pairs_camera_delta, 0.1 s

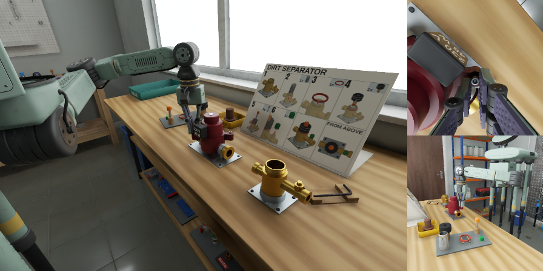R -34 -29 721, 7 89 45, -98 -3 21, 8. Base. Camera 390, -7 -89 -45

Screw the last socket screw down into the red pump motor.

position x=+3 y=+1 z=-2 rotation rx=+2.3 ry=+28.5 rz=+14.4 grip=-2 | base forward=+0 left=+0 turn_left=+0.0
